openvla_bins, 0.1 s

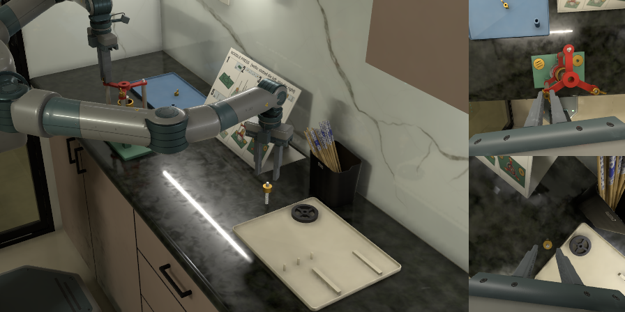R 96 49 1891, -2 85 52, 88 26 -39, 47. L -436 -267 2185, -1 85 52, 61 42 -67, 16. Base. Camera 1140, 1 -85 -52

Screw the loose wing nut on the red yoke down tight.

128 128 128 128 128 128 94 128 128 127 128 136 133 0 128 128 128
